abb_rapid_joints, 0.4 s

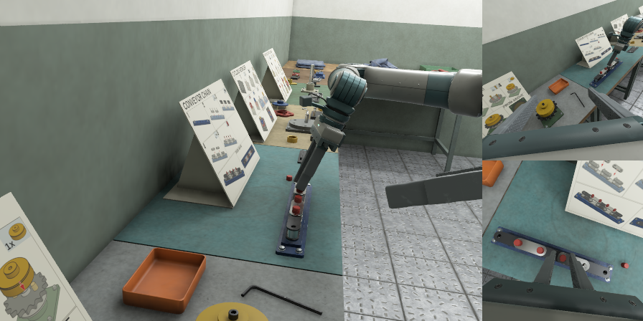R joints 86 37 -85 129 -111 91 80, 544 -118 81, 34 7 -94, 19 -98 0, 34. L joints 75 127 -64 138 135 -33 140, 384 433 305, 77 -46 -44, -56 -82 -12, 128. Torso joints 656. Base. Camera 512 939 488, 17 -93 -32, -98 -19 6
T_ROB_R: MoveAbsJ [86.1,37.2,-84.7,128.8,-110.6,90.6,79.8], vmax, fine, tool0;
T_ROB_R: g_MoveTo 34.1;
T_ROB_L: MoveAbsJ [74.8,126.8,-63.7,138.1,135.2,-33.0,139.5], vmax, fine, tool0;
T_ROB_L: g_MoveTo 128.0;
Set_torso [656.3];
Set_base [0.0,0.0,0.0];

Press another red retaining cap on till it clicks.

T_ROB_R: MoveAbsJ [86.6,34.1,-85.0,127.4,-110.5,91.2,81.4], vmax, fine, tool0;
T_ROB_L: MoveAbsJ [74.8,126.8,-63.8,138.2,135.2,-33.0,139.5], vmax, fine, tool0;
Set_base [0.2,-0.2,0.0];
